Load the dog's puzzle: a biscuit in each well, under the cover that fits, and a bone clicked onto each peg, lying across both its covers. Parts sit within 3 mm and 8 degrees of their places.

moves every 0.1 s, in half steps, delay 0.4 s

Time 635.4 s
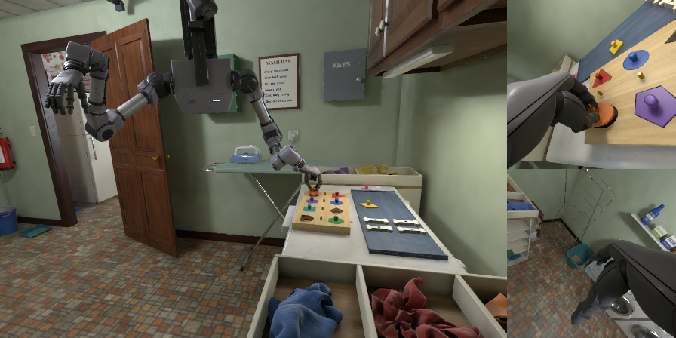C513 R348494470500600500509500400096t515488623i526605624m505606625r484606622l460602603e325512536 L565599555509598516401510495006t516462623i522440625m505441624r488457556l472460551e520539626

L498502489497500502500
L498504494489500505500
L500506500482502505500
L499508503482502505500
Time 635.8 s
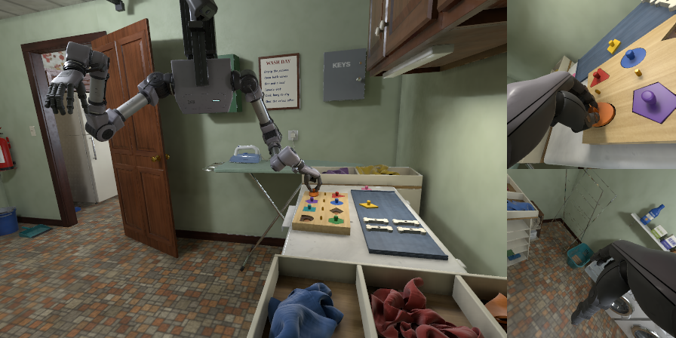C513 R348494470500600500509500400096t515488623i526605624m505606625r484606622l460602603e325512536 L565601555509598516401510495006t516462623i522440625m505441624r488457556l472460551e519540625

L501508504484500505500
L501508502486500504500
L501508502492500503500
hold
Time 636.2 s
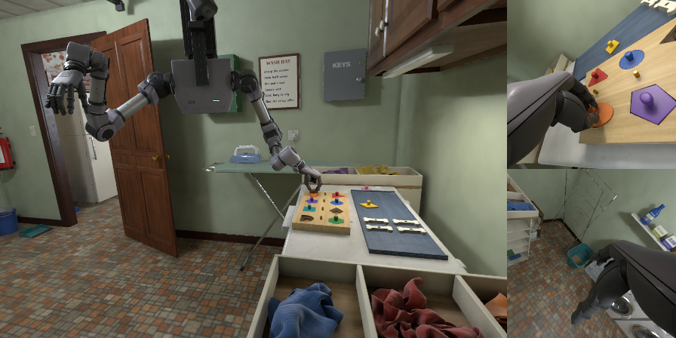C513 R348494470500600500509500400096t515488623i526605624m505606625r484606622l460602603e325512536 L565602555507599508400507495006t515462623i522440625m505441625r488457556l472460551e522537629

hold
hold
L500504500t501488496i499507498m500506497
L500506500t499500500i500501500m500501500
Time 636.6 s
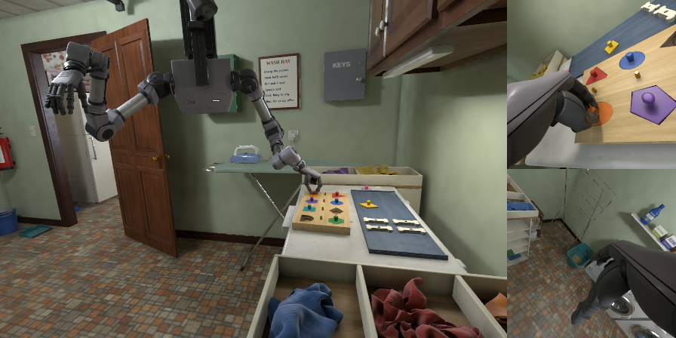C513 R348494470500600500509500400096t515488623i526605624m505606625r484606622l460602603e325512536 L565603555504600500400504494006t515462623i522440625m505441625r488457556l472460551e524535632

Lt500501500i500499500m500499500
Li500499500
L498502501t500500499i500499500m500499500
L498500501i500499500m500499500
L500496500t500505500i500495500m500495500r500500501
L500492500t500512501i501490500m500490500r500502505l500502504
L500480500t500514501i501487500m500487500r500501505l500501504
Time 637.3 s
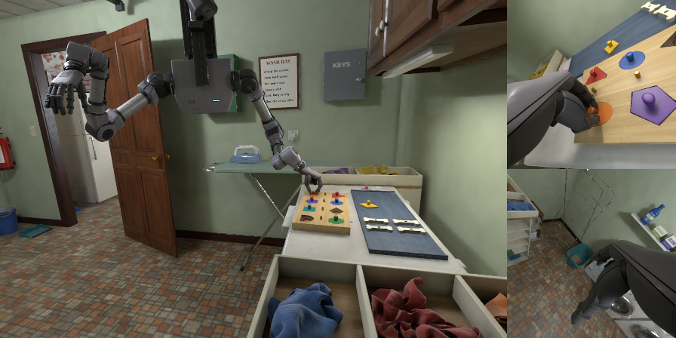C513 R348494470500600500509500400096t515488623i526605624m505606625r484606622l460602603e325512536 L565604555504600500400504494011t515464623i522438625m505439625r488457556l472460551e524535632

L508470497i501492500m500492500r500501505l500501504
L536470481500496500500i500497500r500501505l500501504
L562476464498492501500i500501500r500501505l500501504
L584486449499490503500l500501503
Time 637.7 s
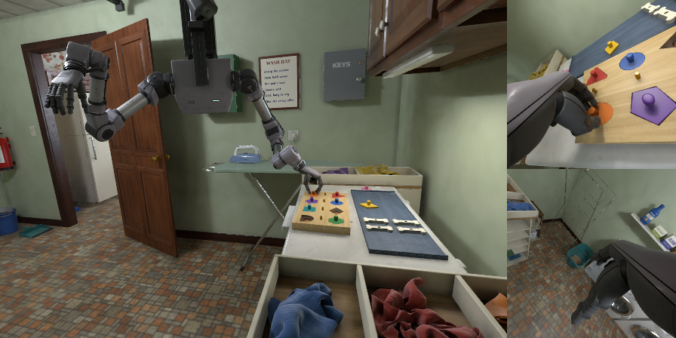C513 R348494470500600500509500400096t515488623i526605624m505606625r484606622l460602603e325512536 L565601555504600500400504494029t515474624i523429625m505430625r488459559l473461554e525534632

L597494443499490503500l500501502
L602496437500490500500r500500501
L604498439500490500500
L602500440499488503500
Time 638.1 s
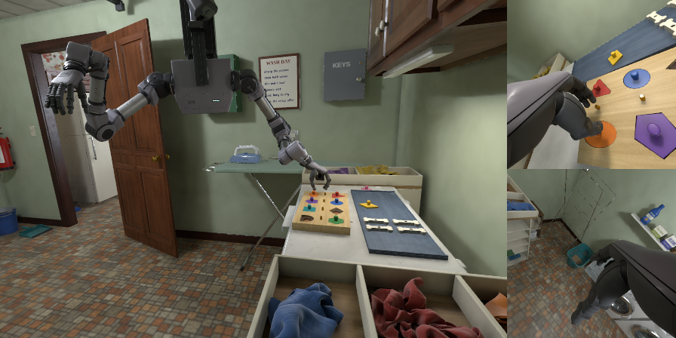C513 R348494470500600500509500400096t515488623i526605624m505606625r484606622l460602603e325512536 L577597548503600500401503489038t515479624i523427625m505426625r489460565l473462558e537530625

L603500442501488502500
L599504442500490500500
L589510446500492500500
L561520462499494498500
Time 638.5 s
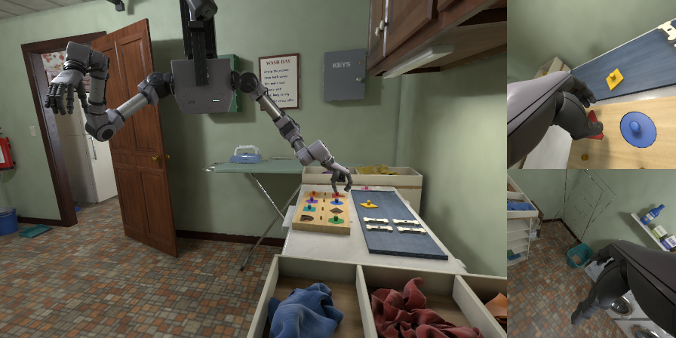C513 R348494470500600500509500400096t515488623i526605624m505606625r484606622l460602603e325512536 L599596535501600500402501481038t515479624i523427625m505426625r489460566l473463559e545531606

L535526477499496498500
L512524492
L501516497
hold
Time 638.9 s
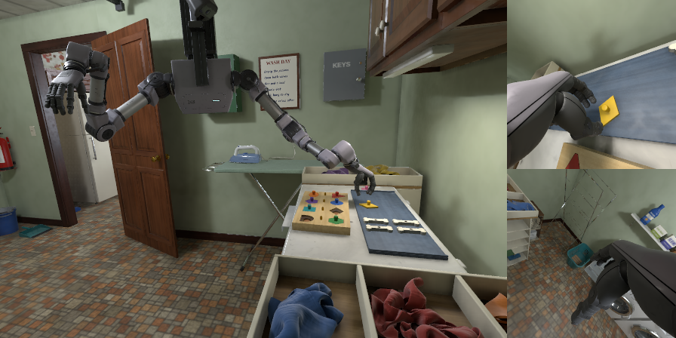C513 R348494470500600500509500400096t515488623i526605624m505606625r484606622l460602603e326512536 L618598523499600500403499474038t515479624i523427625m505427625r489460566l473463559e544530581

L498504501
hold
hold
hold
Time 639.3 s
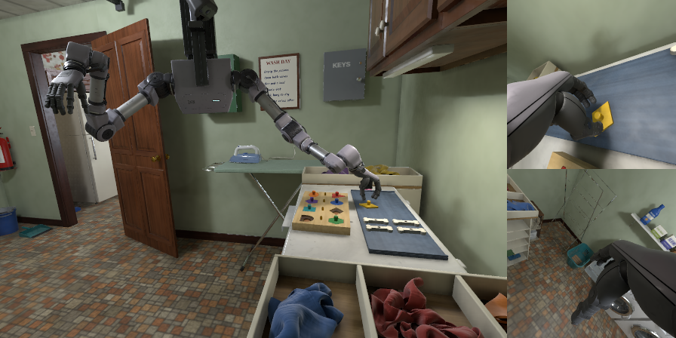C513 R348494470500600500509500400096t515488623i526605624m505606625r484606622l460602603e325512536 L620602523500600500403500474038t515479624i523427625m505427625r489460566l473463559e543530576

L500506500t500497500i500503500m500503500
L500512500t500494500i499506500m500506500
L500516500t500491500i499509500m500509500
L500518500t500490500i499510500m500511500
L500518500t500490500i499510500m500510500
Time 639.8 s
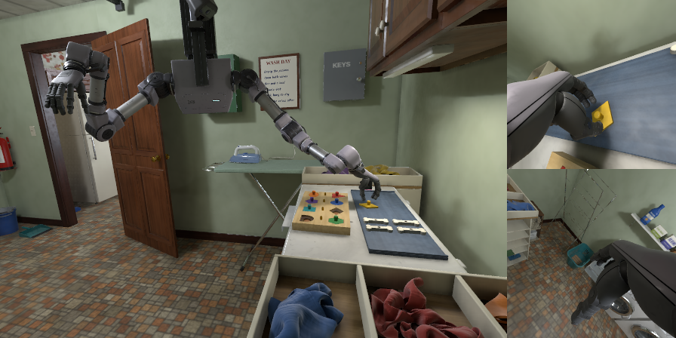C513 R348494470500600500509500400096t515488623i526605624m505606625r484606622l460602603e325512536 L620602523500600500403500474037t515479624i523427625m505427625r489460566l473463559e543531575

L498516501t501495499i500503499m500502499r500500499
L500508500t500502500i500501500m500501500r500501500
L500504500t500502500m500502500
Lt500493498i500504499m500504499r500500499l500500499
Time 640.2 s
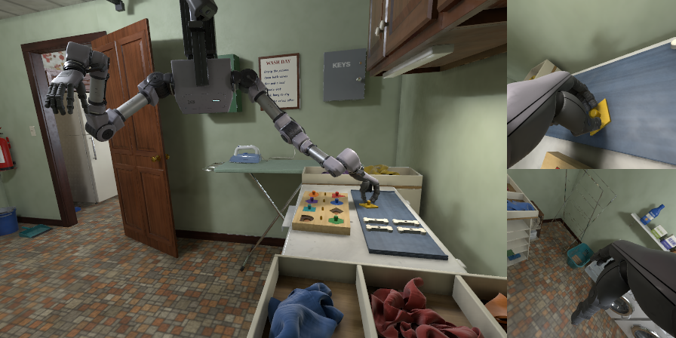C513 R348494470500600500509500400096t515488623i526605624m505606625r484606622l460602603e325512536 L620606523500600500403500474014t515468624i522439625m505439625r489460566l473463559e541531572

Lt501484495i499508497m500507497r500500497l500500497
Lt502477491i499512496m500510495
Lm500510495r500500497
Li499511496r500500497l500500498
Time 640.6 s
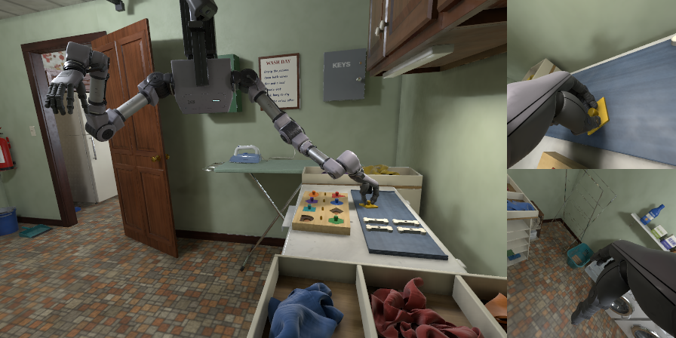C513 R348494470500600500509500400096t515488623i526605624m505606625r484606622l460602603e325512536 L620607523500600500403500474012t515468624i522440625m505441625r489460566l473463559e541531571

L500498500t503480492i499512496m500511495l500500498
L500482500t503479492r500500497l500500498
L497460499503502501500r500499497l500500498
L485440491503516501500t503478491i499512495l500499498
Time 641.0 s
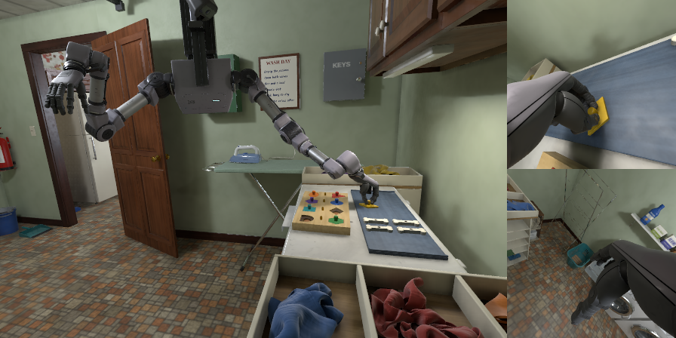C513 R348494470500600500509500400096t515488623i526605624m505606625r484606622l460602603e325512536 L620607523500600500403500474007t515464623i521442625m505442624r489460562l473463556e541531571

L465432480503532498500i499513495r500499498l500499498
L439452469506550498500t503478491m500512494r500499498l500499498
L420478459508566502500
L413494455508574502500
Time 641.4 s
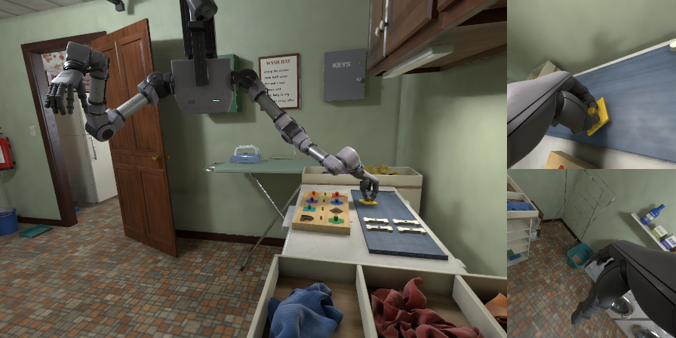C513 R348494470500600500509500400096t515488623i526605624m505606625r484606622l460602603e325512536 L618599522500600501402500479007t515464623i521442625m505442624r488459558l473462554e543531579

L413500455508574502500r500498499l500499499
L412502453509574503500
L414502453509572503500
L421504456509568503500
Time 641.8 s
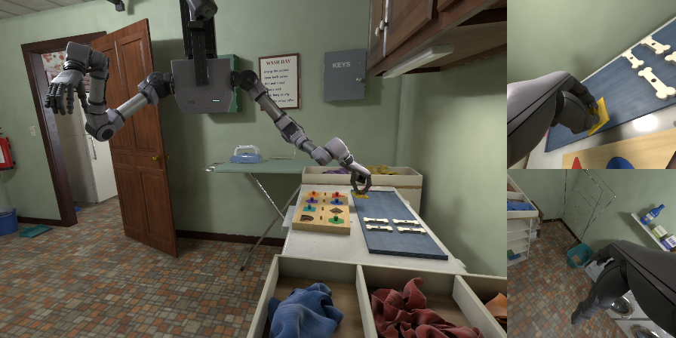C513 R348494470500600500509500400096t515488623i526605624m505606625r484606622l460602603e325512536 L603592514503600506403501524007t515464623i521442625m505442624r488459556l473461552e543533592

L430508462511560505500
L451518473508544504500
L469524482502526503500
L486520493501512502500
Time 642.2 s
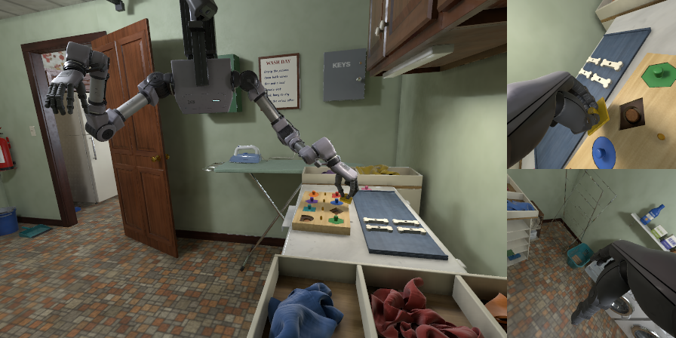C513 R348494470500600500509500400096t515488623i526605624m505606625r484606622l460602603e326512536 L584593505506599512429496571007t515464623i521442625m505442624r488457556l472461551e538537594

L496514498
hold
L500502500
hold
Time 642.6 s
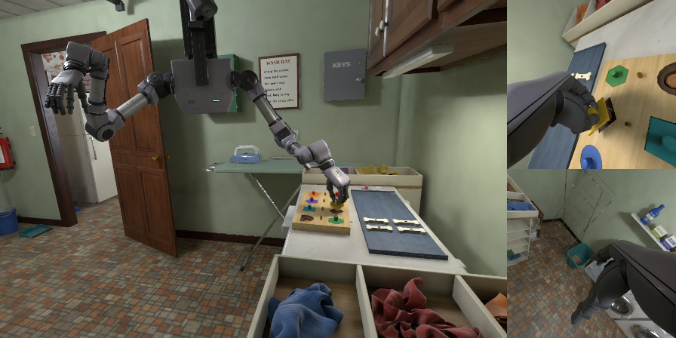C513 R348494470500600500509500400096t515488623i526605624m505606625r484606622l460602603e326512536 L576597501507599514448491585007t515464623i521442625m505442624r488457556l472461551e534539592

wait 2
L500504500498504501500
L498508501497506499500
L498510501
L497510499
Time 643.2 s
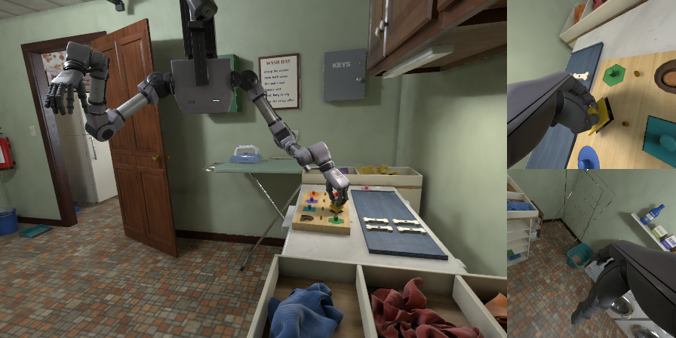C513 R348494470500600500509500400096t515488623i526605624m505606625r484606622l460602603e325512536 L576598501507599514448491585007t515464623i521442625m505442624r488457556l472461551e534539591

L499506498
L501504497
L500502493498500501500
L498502489495500503500
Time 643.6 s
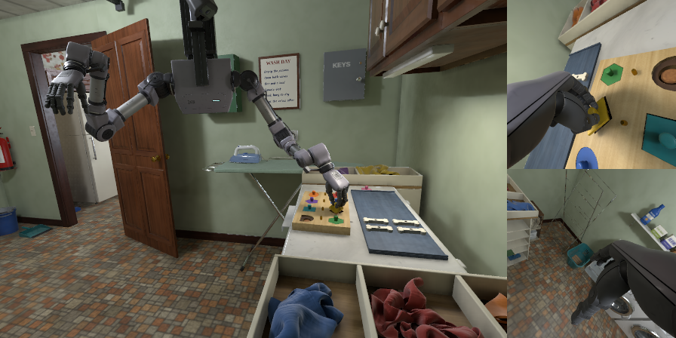C513 R348494470500600500509500400096t515488623i526605624m505606625r484606622l460602603e325512536 L576600501507599513450493586007t515464623i521442625m505442624r488457556l472461551e533540592

L498504497489500505500
L499508503483500504500
L502510506482500505500
L502508506484500505500
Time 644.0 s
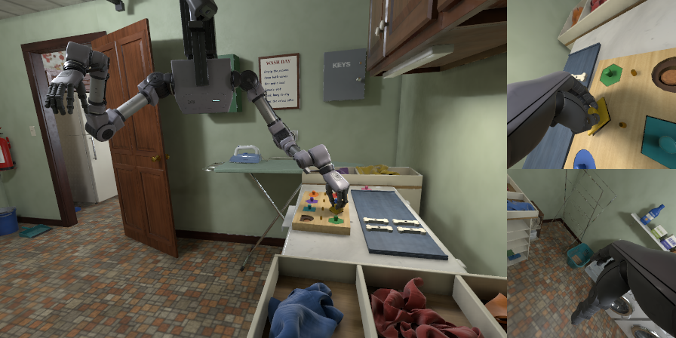C513 R348494470500600500509500400096t515488623i526605624m505606625r484606622l460602603e325512536 L576601499506599511450493586007t515464623i521442625m505442624r488457556l472461551e533540591

L502508506489500505500
L502508506494500502500
L501506504
hold
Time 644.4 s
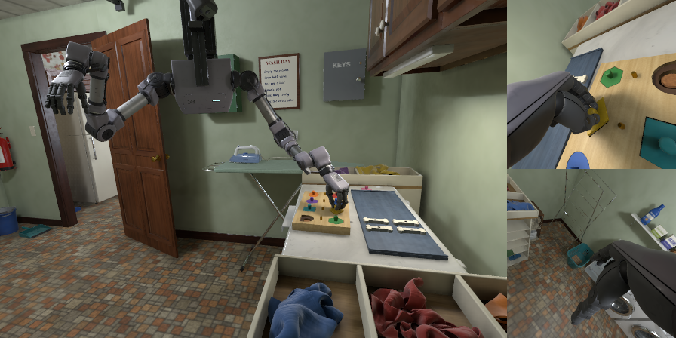C513 R348494470500600500509500400096t515488623i526605624m505606625r484606622l460602603e325512536 L576602500503600499450502587007t515464623i521443625m505442624r488457556l472461551e535539597

hold
L500502500t502488496i500506497m500506497
L500504500t500501500i500501500m500501500
Li500499500m500499500
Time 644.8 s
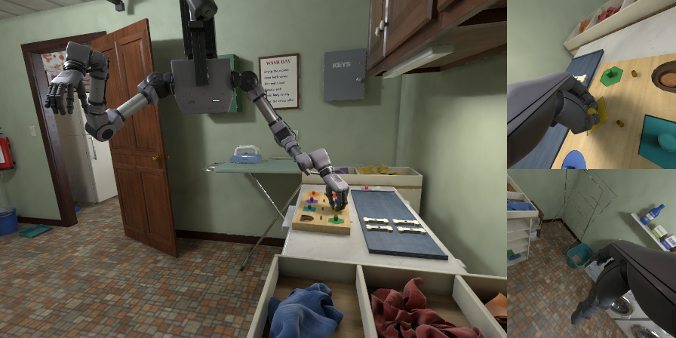C513 R348494470500600500509500400096t515488623i526605624m505606625r484606622l460602603e325512536 L576603501502600497450504587007t515464623i521443625m505442624r488457556l472461551e535538598

hold
L498502501t500500499i500499500m500499500
L498498501498500501500t500501500i500499500m500499500
L500496500t500505500i501495500m500495500
L500490500t500509501i501489500m500490500r500502504l500501504
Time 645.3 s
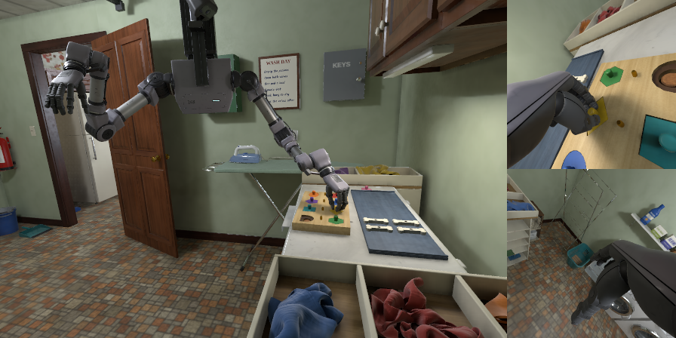C513 R348494470500600500509500400096t515488623i526605624m505606625r484606622l460602603e325512536 L576604501502600497450504587010t515466623i522441625m505441625r488457556l472461551e535539598

L501478502t500512501i501487500m500487500r500501505l501502505
L507468507500498500500r500501505l501502506
L526470533500490500500m500495500r500501506l500501505
L548478559501480502500i500499500
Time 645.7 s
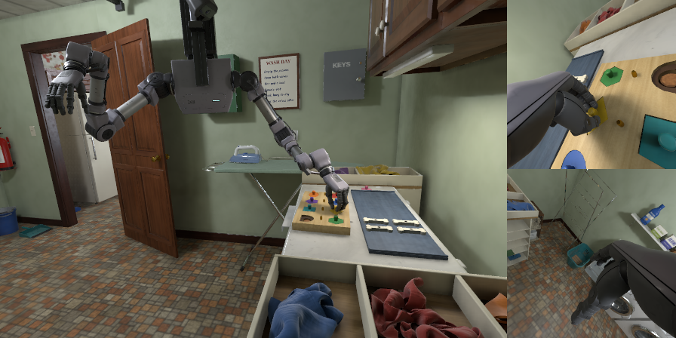C513 R348494470500600500509500400096t515488623i526605624m505606625r484606622l460602603e325512536 L576603501502600496450504587020t515471623i522436625m505436625r488457556l472461552e535538599

L566490581501474502500r500501504
L572496591501470502500r500501502
L578500600501468502500
L579500599501468502500
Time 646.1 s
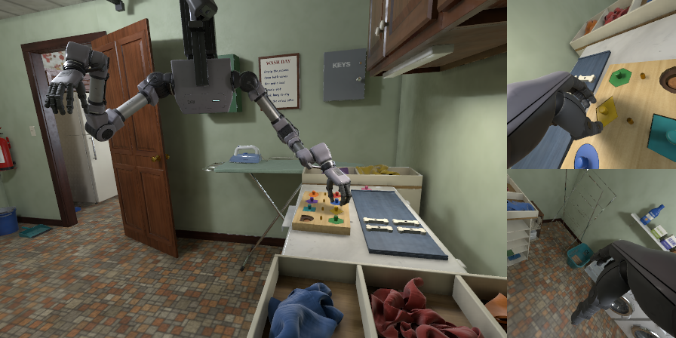C513 R348494470500600500509500400096t515488623i526605624m505606625r484606622l460602603e325512536 L582597508502600496443504582038t515479624i523426625m505426625r489459564l473463559e543532606

L577500595501468502500
L578500597501468502500
L576500598501468502500
L576500598501466502500
